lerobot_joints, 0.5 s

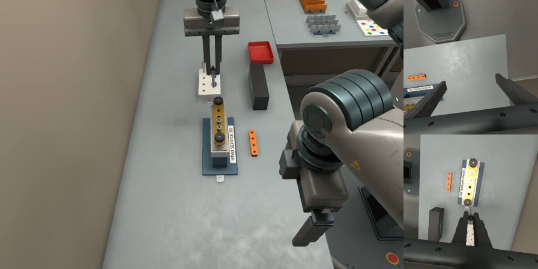R joints 124 22 -112 81 -58 87 -37, 649 -119 247, 0 0 -100, 100 0 0, 13. L joints 125 51 -100 113 116 -97 62, 505 273 246, 0 0 -100, 0 100 0, 128. Torso joints 552. Base. Camera 647 477 729, 5 -61 -79, -100 -1 -5
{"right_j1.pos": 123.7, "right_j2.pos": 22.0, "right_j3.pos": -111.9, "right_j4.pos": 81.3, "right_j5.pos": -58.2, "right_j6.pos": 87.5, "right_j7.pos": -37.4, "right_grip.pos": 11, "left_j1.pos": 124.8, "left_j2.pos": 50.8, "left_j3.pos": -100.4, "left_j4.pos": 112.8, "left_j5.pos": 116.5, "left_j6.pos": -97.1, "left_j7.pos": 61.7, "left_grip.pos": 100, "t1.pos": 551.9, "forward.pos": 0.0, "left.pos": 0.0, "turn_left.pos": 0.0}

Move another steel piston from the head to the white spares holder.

{"right_j1.pos": 123.3, "right_j2.pos": 33.0, "right_j3.pos": -114.5, "right_j4.pos": 79.0, "right_j5.pos": -62.2, "right_j6.pos": 90.7, "right_j7.pos": -49.7, "right_grip.pos": 0, "left_j1.pos": 124.8, "left_j2.pos": 50.8, "left_j3.pos": -100.4, "left_j4.pos": 112.8, "left_j5.pos": 116.5, "left_j6.pos": -97.1, "left_j7.pos": 61.7, "left_grip.pos": 100, "t1.pos": 551.8, "forward.pos": -0.1, "left.pos": 0.0, "turn_left.pos": 0.0}
